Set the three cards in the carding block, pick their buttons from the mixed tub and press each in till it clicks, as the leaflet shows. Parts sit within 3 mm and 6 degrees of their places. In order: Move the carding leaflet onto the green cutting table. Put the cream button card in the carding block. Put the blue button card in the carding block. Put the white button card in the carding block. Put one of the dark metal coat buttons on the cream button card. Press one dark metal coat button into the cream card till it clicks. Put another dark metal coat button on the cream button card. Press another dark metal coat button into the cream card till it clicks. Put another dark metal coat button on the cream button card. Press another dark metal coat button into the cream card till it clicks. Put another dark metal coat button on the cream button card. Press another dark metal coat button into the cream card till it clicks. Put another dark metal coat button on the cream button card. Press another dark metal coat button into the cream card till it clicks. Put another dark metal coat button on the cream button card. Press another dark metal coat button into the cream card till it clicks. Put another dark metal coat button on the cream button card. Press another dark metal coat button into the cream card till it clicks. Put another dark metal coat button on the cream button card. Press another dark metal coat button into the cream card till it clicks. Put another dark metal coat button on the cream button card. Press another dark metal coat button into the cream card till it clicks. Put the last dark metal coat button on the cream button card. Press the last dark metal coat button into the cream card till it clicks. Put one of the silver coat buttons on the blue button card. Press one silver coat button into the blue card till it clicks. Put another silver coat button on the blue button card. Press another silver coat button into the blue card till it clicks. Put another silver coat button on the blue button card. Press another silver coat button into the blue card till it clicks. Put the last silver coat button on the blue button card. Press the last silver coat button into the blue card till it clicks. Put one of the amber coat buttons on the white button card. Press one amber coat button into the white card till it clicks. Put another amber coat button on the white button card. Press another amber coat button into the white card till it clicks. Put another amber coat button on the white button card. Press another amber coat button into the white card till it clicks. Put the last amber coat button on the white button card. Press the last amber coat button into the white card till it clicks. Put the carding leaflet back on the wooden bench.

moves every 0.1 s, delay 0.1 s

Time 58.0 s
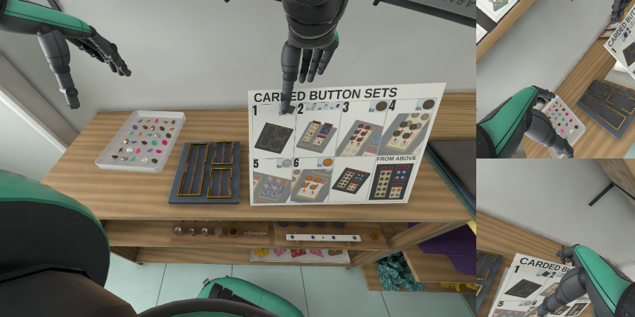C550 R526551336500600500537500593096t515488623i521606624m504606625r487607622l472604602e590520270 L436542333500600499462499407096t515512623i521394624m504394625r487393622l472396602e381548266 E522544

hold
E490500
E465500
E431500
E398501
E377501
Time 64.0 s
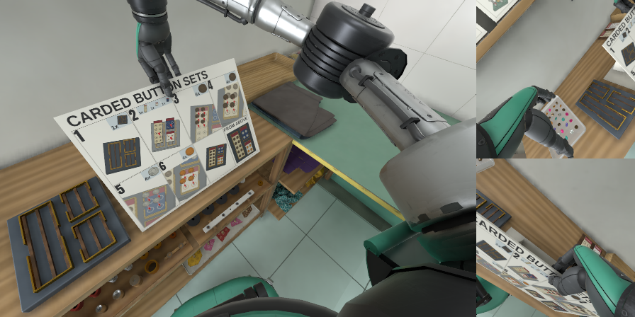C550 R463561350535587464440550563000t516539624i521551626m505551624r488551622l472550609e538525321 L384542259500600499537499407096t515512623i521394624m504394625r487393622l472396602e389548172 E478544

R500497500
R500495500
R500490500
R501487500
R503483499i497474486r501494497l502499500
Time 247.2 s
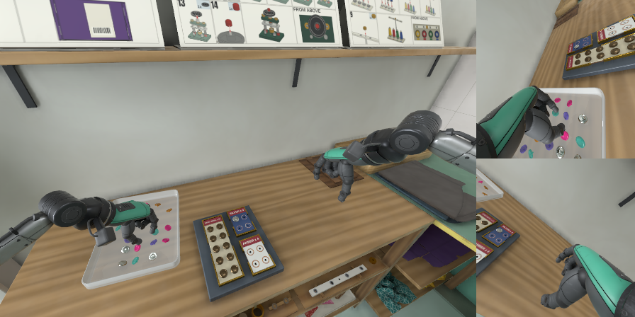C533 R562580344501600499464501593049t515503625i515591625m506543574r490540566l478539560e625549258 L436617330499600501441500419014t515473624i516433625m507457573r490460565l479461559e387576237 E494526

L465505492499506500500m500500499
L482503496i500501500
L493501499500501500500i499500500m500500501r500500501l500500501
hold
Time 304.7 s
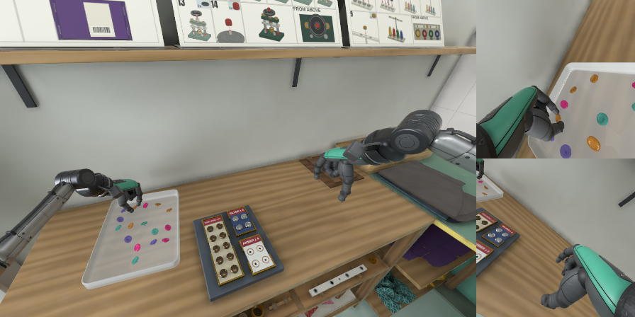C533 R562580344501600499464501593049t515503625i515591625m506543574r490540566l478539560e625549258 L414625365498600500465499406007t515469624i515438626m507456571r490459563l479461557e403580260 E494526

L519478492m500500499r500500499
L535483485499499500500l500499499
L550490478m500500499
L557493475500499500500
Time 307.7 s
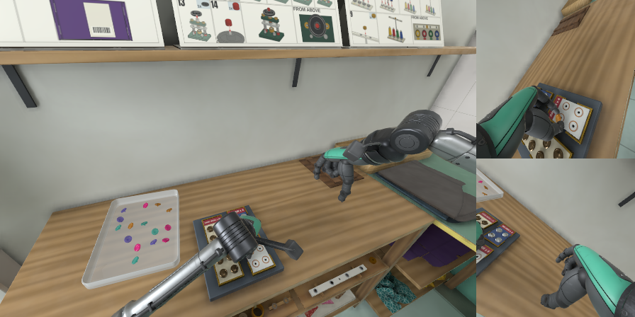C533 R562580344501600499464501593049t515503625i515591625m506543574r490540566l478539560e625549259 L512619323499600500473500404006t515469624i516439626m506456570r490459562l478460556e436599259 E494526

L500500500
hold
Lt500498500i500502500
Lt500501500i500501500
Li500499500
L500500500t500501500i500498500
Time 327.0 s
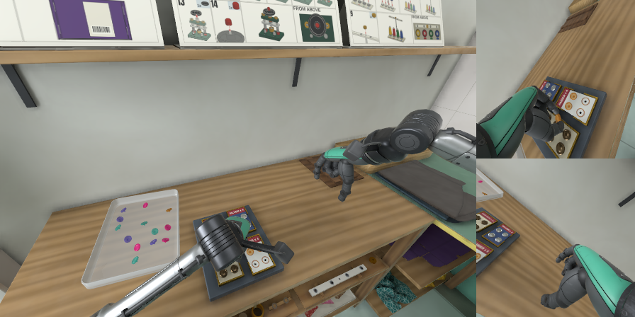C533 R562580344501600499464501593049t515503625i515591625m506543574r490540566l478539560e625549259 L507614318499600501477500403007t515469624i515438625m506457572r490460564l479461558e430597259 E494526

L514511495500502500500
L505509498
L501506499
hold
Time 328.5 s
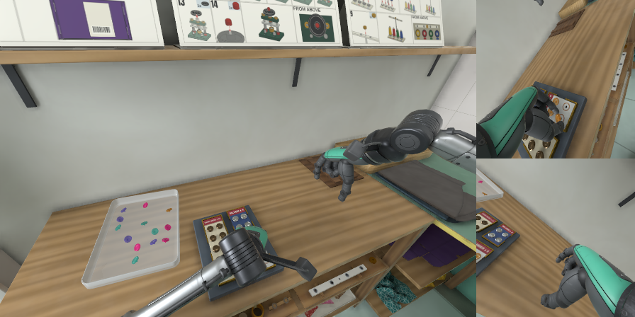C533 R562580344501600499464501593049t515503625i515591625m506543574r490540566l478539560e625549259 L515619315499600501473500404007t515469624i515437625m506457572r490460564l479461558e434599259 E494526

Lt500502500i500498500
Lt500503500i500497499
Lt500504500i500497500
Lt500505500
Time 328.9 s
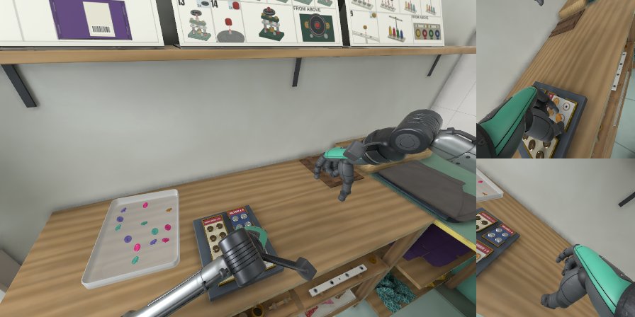C533 R562580344501600499464501593049t515503625i515591625m506543574r490540566l478539560e625549258 L515619315499600501473500404009t515470624i516435625m506457572r490460564l479461558e434599259 E494526

hold
hold
Lt500503501
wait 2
L499496498498500500500t500506501i500497500m500500501r500500501l500500501
L499491494496500501500t500507501
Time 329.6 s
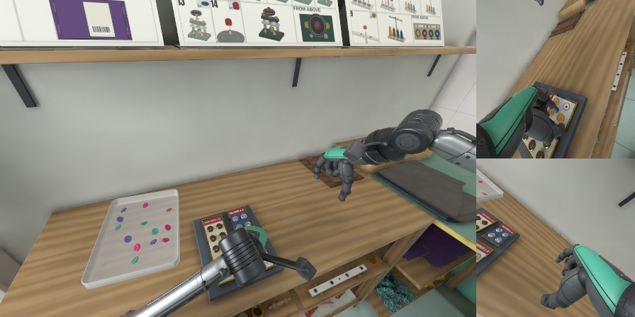C533 R562580344501600499464501593049t515503625i515591625m506543574r490540566l478539560e625549259 L515619315499600500473500404013t515473624i516434626m506457572r490460564l479461558e434599259 E494526

L499491489493500502500t500504500m500500501r500500502l500500502
L498495486491499502500t500499500i499498500m500500501
L498501490492499502500
L499505496t500498500
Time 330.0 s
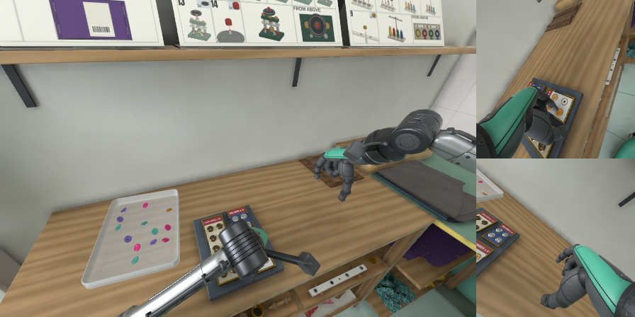C533 R562580344501600499464501593049t515503625i515591625m506543574r490540566l478539560e625549259 L514616310497599490474490404019t515478625i515431626m506457574r490460566l478461559e436598260 E494526

L500507499
L500508499
hold
L499507499
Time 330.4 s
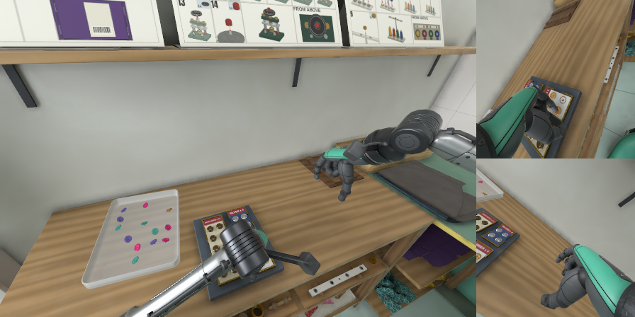C533 R562580344501600499464501593049t515503625i515591625m506543574r490540566l478539560e625549259 L515617310497599489475489404018t515476625i515431625m506457574r490460566l478461560e437599260 E494526

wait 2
L499501499t500498499i501500500
L498496500t500497499m500500499r500500499l501500499
L490490507500500500500i500501500e491493508
L480485516502500499500t500499500m500500498e481488510
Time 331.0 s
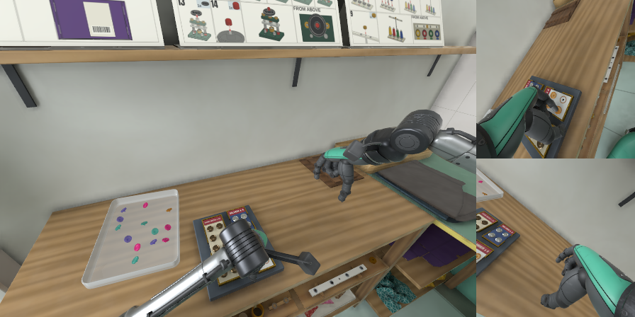C533 R562580344501600499464501593049t515503625i515591625m506543574r490540566l478539560e625549259 L514617310497599489474488404017t515475624i515431625m506457574r490460566l478461560e437599260 E494526

L466489525503500499500r500500499l500500499
L456495532503499499500t500502500m500500501r500500501l500500501
L450500536504499499500t499500500i500501500m500500501l500500501
L449500537505499499500m500500502
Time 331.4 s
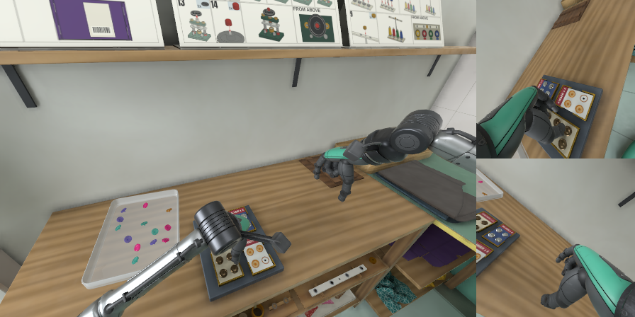C533 R562580344501600499464501593049t515503625i515591625m506543574r490540566l478539560e625549259 L502613320498600492475492404015t515474624i515432625m506457572r490460565l479461558e427595261 E494526

L449500536505499499500t500499500m500500501
L450500536504499499500m500500499r500500499l500500499
L450502536503499500500
L450504536503499500500r500500498
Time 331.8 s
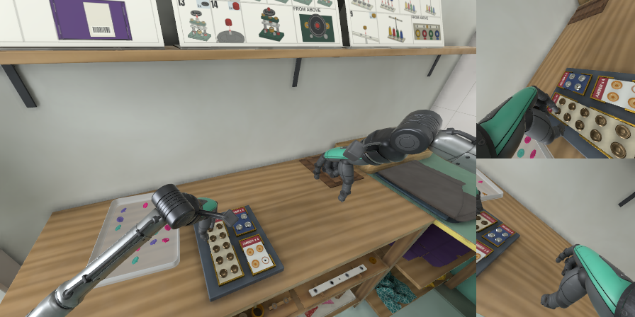C533 R562580344501600499464501593049t515503625i515591625m506543574r490540566l478539560e625549259 L481613335499600498476498403014t515474624i515432625m506457574r490460566l479461559e415591258 E494526

L450506536
L451508536l500500499e486487503
L451508536
L452508535500499500500m500500499
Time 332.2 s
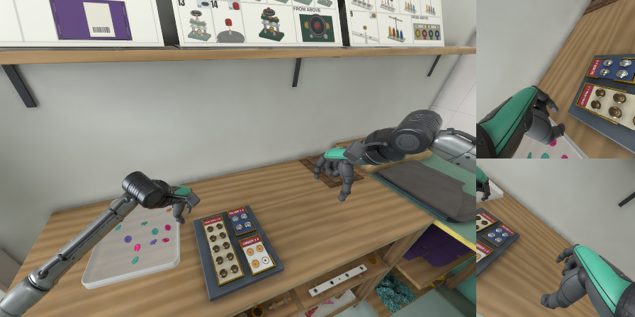C533 R562580344501600499464501593049t515503625i515591625m506543574r490540566l478539560e625549259 L461616350499600500477499403014t515474624i515433625m506457572r490460564l479461558e408587258 E494526

L462506528
L473504520
L486502510
L495501503i500501500m500500503r500500502l501500502
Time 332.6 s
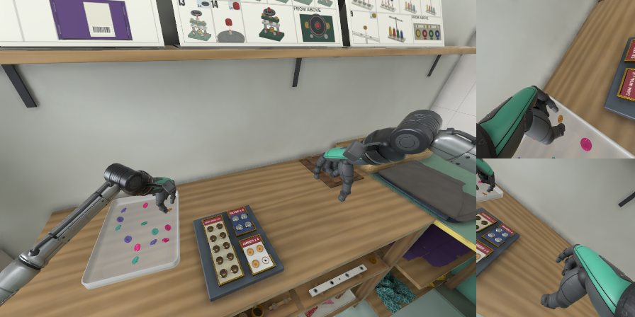C533 R562580344501600499464501593049t515503625i515591625m506543574r490540566l478539560e625549258 L445619362499600499477499403014t515474624i515433625m506457572r490460564l478461558e407583261 E494526

Lm500500502l501500501
L501500500m500500501r500500501
L501501499m500500499r500499499
L504502495l500500499
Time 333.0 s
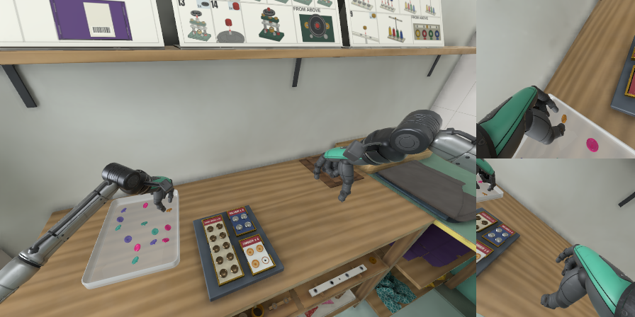C533 R562580344501600499464501593049t515503625i515591625m506543574r490540566l478539560e625549259 L444619363499600499477499403014t515474624i515433625m507457573r490460565l479461559e407582262 E494526

L506504490501500500500m500500499
L508506487
L508508487t500499500
L505511491
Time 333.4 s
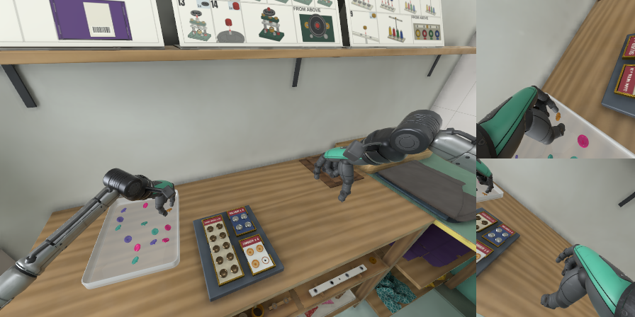C533 R562580344501600499464501593049t515503625i515591625m506543574r490540566l478539560e625549259 L446621359499600500478500403014t515474624i515434625m507457572r490459564l479461558e406584259 E494526

L502512496
L499510498m500500502r500501502l500500501
L497504497i500501500m500500501r500500501
L495501496r499500500l500499500
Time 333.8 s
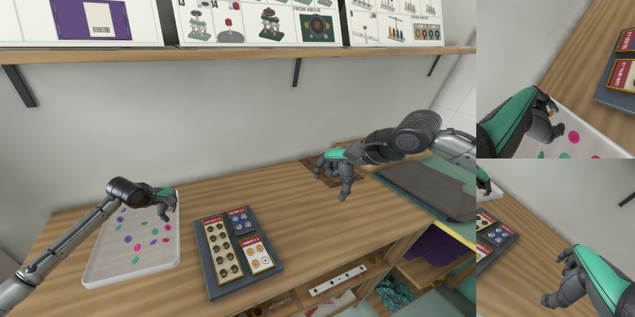C533 R562580344501600499464501593049t515503625i515591625m506543574r490540566l478539560e625549258 L447625357499600500477500403013t515473624i515434625m507457573r490460565l479461559e406586257 E494526

L495499496m500500499r500500499
L497495497r500500499l500500499
L498490500m500500501r500500501l500501501
L498487507500501500500m500500501r500500501
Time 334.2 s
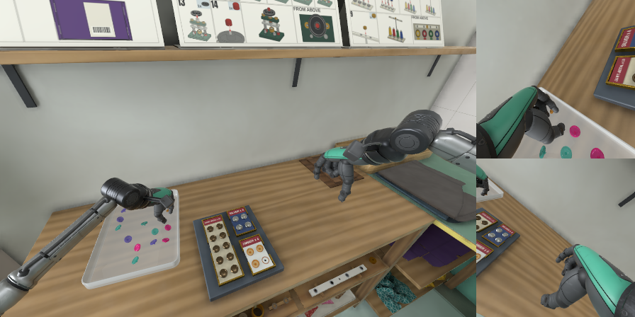C533 R562580344501600499464501593049t515503625i515591625m506543574r490540566l478539560e625549259 L445624356499600500477500403012t515473624i516434625m507457573r490460565l479461558e404585255 E494526

L497488514500502500500m500499500r499500500l501500500
L497490518500502500500r500500499
L497492517500502500500m500500499
L498495510r500500499l500500499
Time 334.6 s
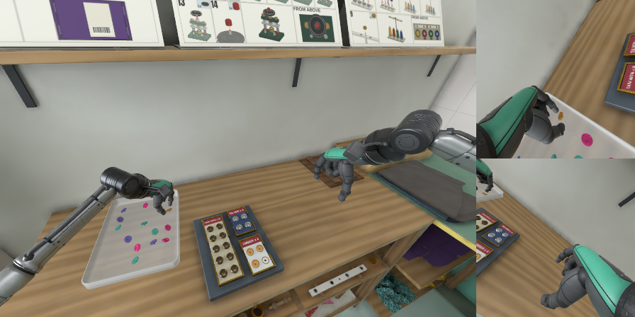C533 R562580344501600499464501593049t515503625i515591625m506543574r490540566l478539560e625549259 L444620361499600500475500403013t515473624i516434625m507456573r490460565l479461558e406583259 E494526

L499497503
hold
hold
L500502500500510500500i500501500m499500502r500500502l500500502
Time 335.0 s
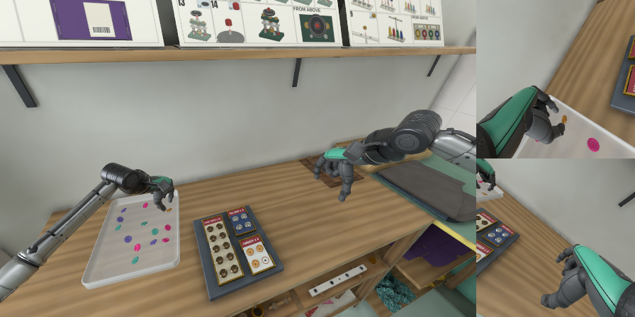C533 R562580344501600499464501593049t515503625i515591625m506543574r490540566l478539560e625549259 L444619363499600500474500403012t515473624i516435625m507457572r490460564l479461558e407582262 E494526

L500505500500520501500
L500506499500527501500m500499500r500500501l500500501
L500506499500528500500m500500499r500500499l501500499
L500508499500521499500t500499500
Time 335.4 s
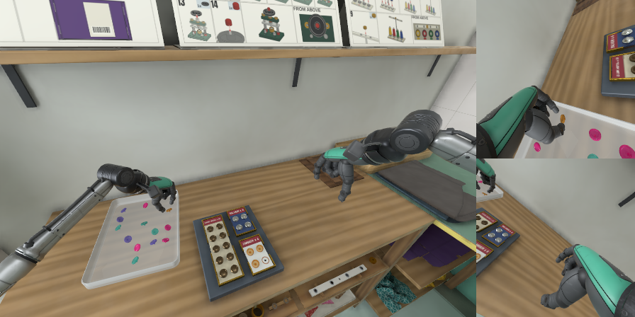C533 R562580344501600499464501593049t515503625i515591625m506543574r490540566l478539560e625549258 L444621363498600500448499414012t515473624i516435625m506456573r490460566l478461559e406581263 E494526

L500510499500511500500m500500499
L500511499r500500499
L500509500t500501500m500500502r500500501l500500501
L500506500t500499500m500500501
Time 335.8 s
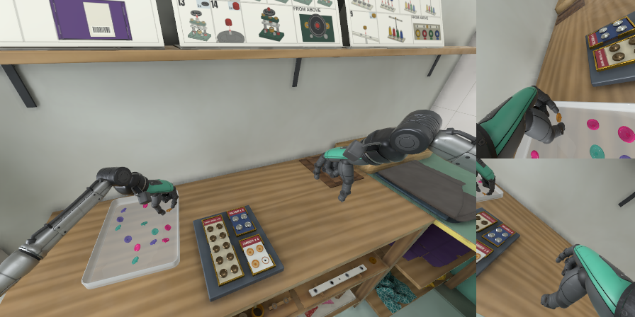C533 R562580344501600499464501593049t515503625i515591625m506543574r490540566l478539560e625549259 L444625362498600500436499423011t515472624i516435625m506456572r490460564l479461558e407580264 E494526

Lt500499500r500499500l500499500
Lt500499500m500500499r500500499l500500499
Li500501500m500500499l500500499
Lm500500499r500500499
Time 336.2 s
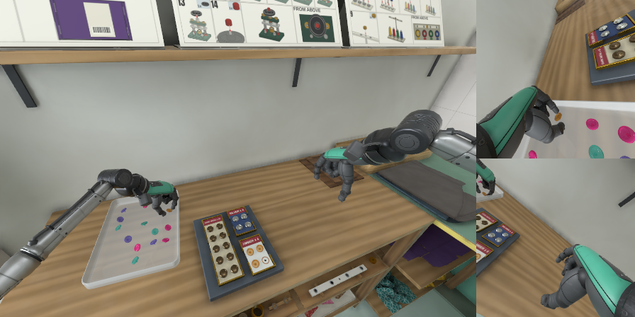C533 R562580344501600499464501593049t515503625i515591625m506543574r490540566l478539560e625549259 L444626363498600500437499423011t515472624i516436625m506457573r490460565l479461558e408581264 E494526

hold
hold
hold
hold
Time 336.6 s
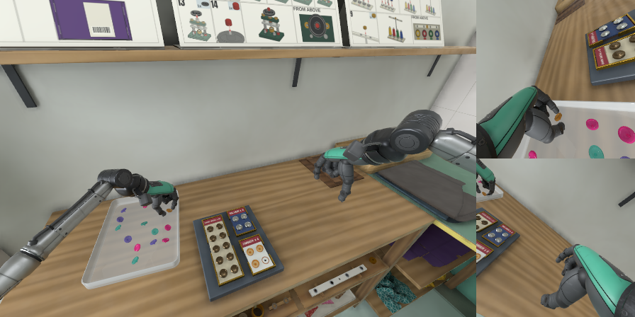C533 R562580344501600499464501593049t515503625i515591625m506543574r490540566l478539560e625549259 L444626363498600500437499423010t515472624i516436625m506457572r490459564l478461558e407581264 E494526

L500495500
L500491500
L500485500501497500500t500501500i500498500m500500501r500500501l500500501
L500484500500493499500i499497500m500500502r500500502
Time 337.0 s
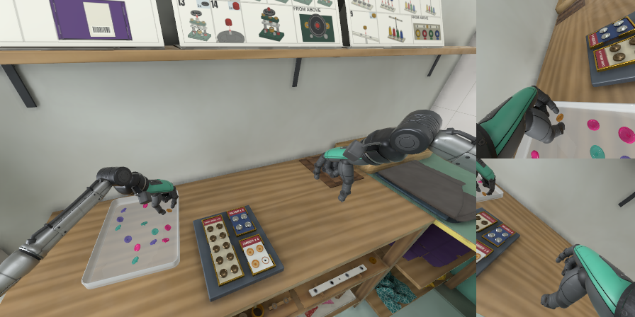C533 R562580344501600499464501593049t515503625i515591625m506543574r490540566l478539560e625549258 L444624363498600500437499422010t515472624i516436625m506457572r490459564l478461558e407580264 E494526

L500488500500483499500
L499493500500473500500l501500501
L500498500500467500500
L500499500500465500500
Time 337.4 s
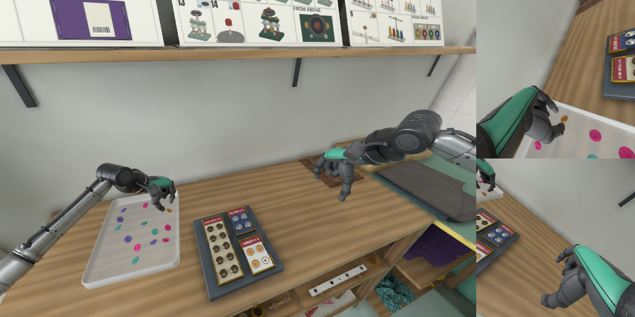C533 R562580344501600499464501593049t515503625i515591625m506543574r490540566l478539560e625549259 L444619363499600501461500408012t515472624i515434625m506457574r490460566l479461559e406581262 E494526

L501499500500464500500
L500499500500463500500
L501499500500463500500
L501499500500464500500
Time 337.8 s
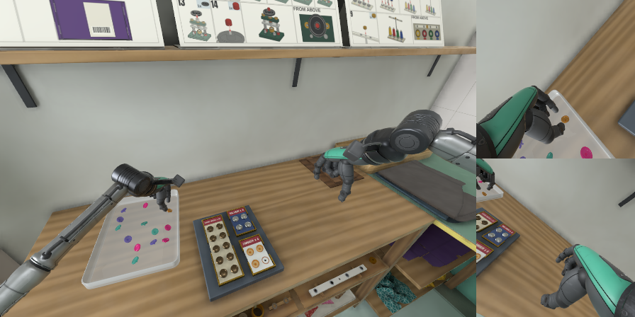C533 R562580344501600499464501593049t515503625i515591625m506543574r490540566l478539560e625549259 L444619363499600501511501401012t515472624i515434625m506457574r490459566l479461560e409585262 E494526

L501500500499464500500e522503514
L500500501499464500500
L500499501499463501500
L501500500499465501500
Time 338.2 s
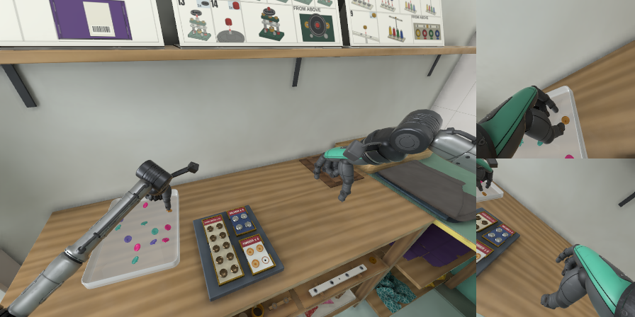C533 R562580344501600499464501593049t515503625i515591625m506543574r490540566l478539560e625549259 L444618363500600500558500418012t515472624i515434625m506457574r490459566l479461560e418586266 E494526

L502500499500471500500
L501500499500480500500
L500499500499489500500
hold
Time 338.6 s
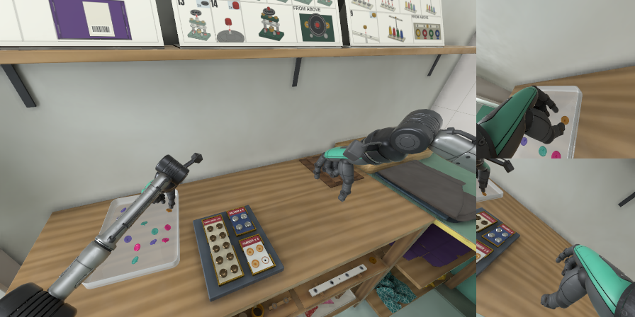C533 R562580344501600499464501593049t515503625i515591625m506543574r490540566l478539560e625549259 L444618363500600501583501444012t515472624i515434625m506457574r490459566l479461560e427586272 E494526

hold
hold
L500500499500507501500
L500500499500514501500
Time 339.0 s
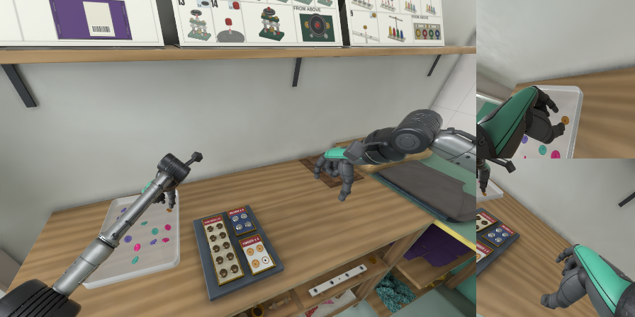C533 R562580344501600499464501593049t515503625i515591625m506543574r490540566l478539560e625549258 L444618363500600500584500446012t515472624i515434625m506457574r490459566l479461560e429585273 E494526

L499500500500523500500
L499500500500531500500e473501486
L499500499500535500500
L500500499500536500500
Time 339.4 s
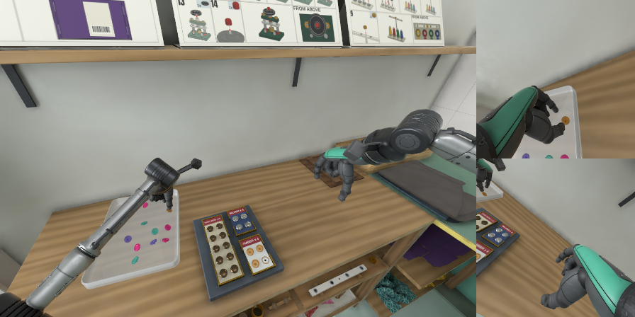C533 R562580344501600499464501593049t515503625i515591625m506543574r490540566l478539560e625549258 L444618363498600500559501420012t515472624i515434625m506457574r490459566l479461560e422586269 E494526

L501500499500536500500
L500500500500535500500
L500500499500528499500
L500499500500520499500
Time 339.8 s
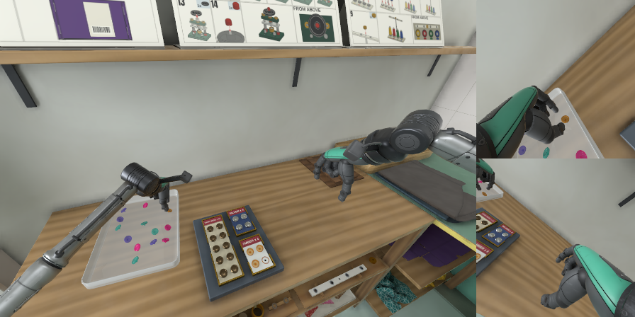C533 R562580344501600499464501593049t515503625i515591625m506543574r490540566l478539560e625549258 L444619363497600499515500401012t515472624i515434625m506457574r490459566l479461560e412585263 E494526

L500499500500511499500
hold
hold
hold
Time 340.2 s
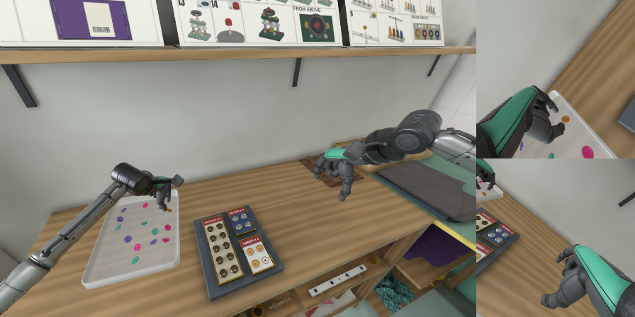C533 R562580344501600499464501593049t515503625i515591625m506543574r490540566l478539560e625549258 L444619363498600500501500400012t515472624i515434625m506457574r490459566l479461560e409584262 E494526

L500501500500491500500
L500502500500481500500
L501503500500473500500
L501503500500469500500
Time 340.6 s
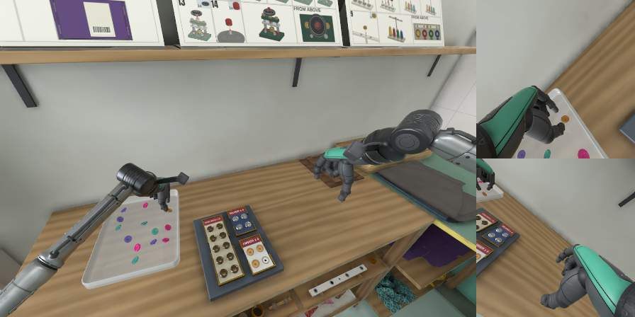C533 R562580344501600499464501593049t515503625i515591625m506543574r490540566l478539560e625549259 L444619363499600499518500402012t515472624i515434625m506457574r490459566l479461560e411585263 E494526

L501503499500467500500e520503511
L501503500500467501500
L500503500500468501500
L501505500500471501500
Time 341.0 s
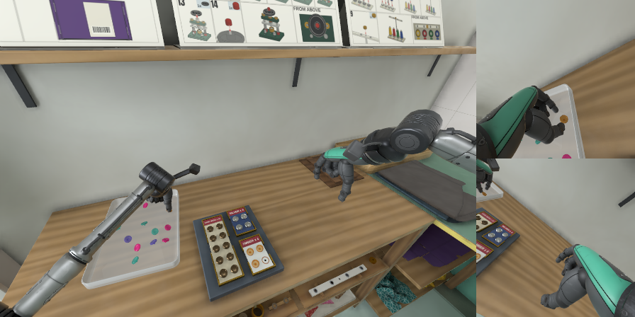C533 R562580344501600499464501593049t515503625i515591625m506543574r490540566l478539560e625549259 L444620363499600499559500420012t515472624i515434625m506457574r490459566l479461560e419587267 E494526

L500507500500480501500
L500509500500490500500
L500510499500497500500
L500509499
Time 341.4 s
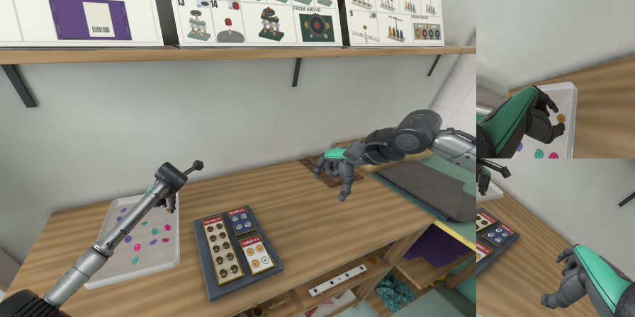C533 R562580344501600499464501593049t515503625i515591625m506543574r490540566l478539560e625549258 L444623363499600500577500436012t515472624i515434625m506457574r490459566l479461560e426587270 E494526

hold
L500502500
L500500500
hold
Lt500499500i500502500
Lt500496500i501504500
hold
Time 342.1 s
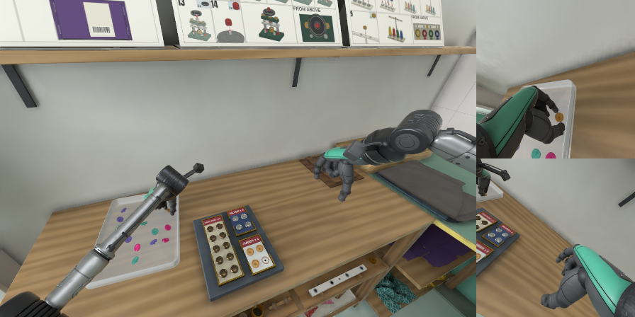C533 R562580344501600499464501593049t515503625i515591625m506543574r490540566l478539560e625549259 L444625363499600500577501436012t515472624i515434625m506457574r490459566l479461560e427588270 E494526

Li501504500
Lt500501500i500501500
Lt500501500m500500499r500500499l500500499
Lt500499500i500502500
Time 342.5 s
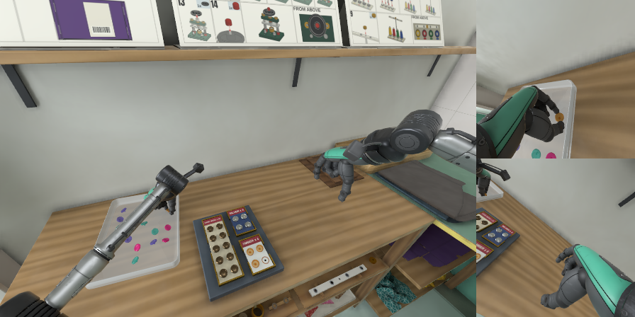C533 R562580344501600499464501593049t515503625i515591625m506543574r490540566l478539560e625549259 L444625363499600500577501436008t515470624i516437626m506457574r490459566l479461560e427588270 E494526

Lm500500498r500500498
Ll500500499
Li500502499
Lt500498500
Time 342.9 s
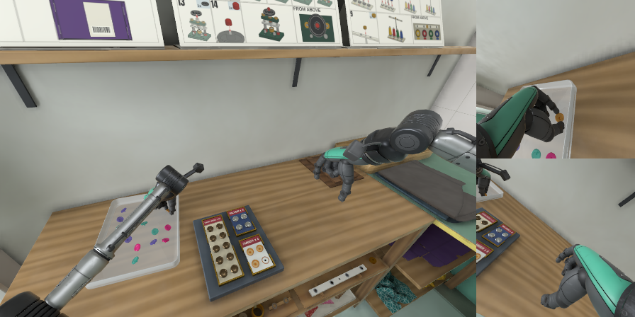C533 R562580344501600499464501593049t515503625i515591625m506543574r490540566l478539560e625549259 L444625363499600500577501436008t515470624i516437626m507457572r490460564l479461559e427588270 E494526

L500500500
L500495500
L501489500
L504481498500502500500
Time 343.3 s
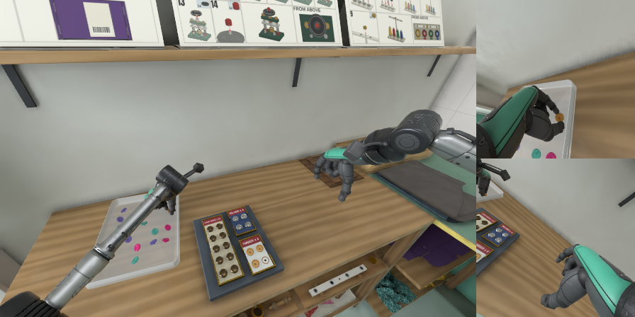C533 R562580344501600499464501593049t515503625i515591625m506543574r490540566l478539560e625549259 L444625363499600500577501436007t515469624i516438625m507457572r490460564l479461558e427588270 E494526

L510478494500505500500
L524480486500511500500
L539486478500517500500e496506492
L550491472500522500500e497508490
